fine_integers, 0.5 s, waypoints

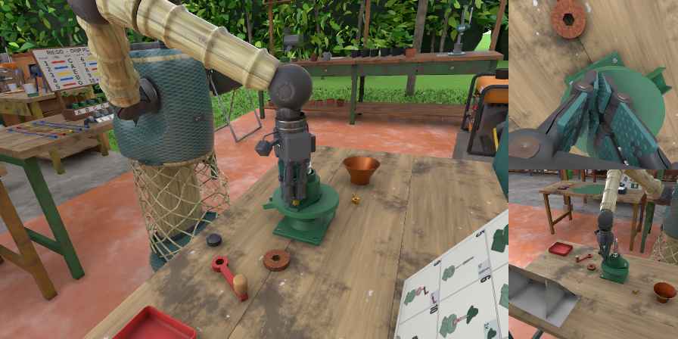R 870 -261 129, 0 -1 -100, -84 54 -1, 3. Base. Camera 1207 -730 453, -63 66 -41, 74 66 -8
87038,-26084,12886,-15103,27537,-100,325,0,0,0

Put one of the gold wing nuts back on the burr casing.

87060,-26111,12848,-15123,27524,-90,1672,-7,9,-3
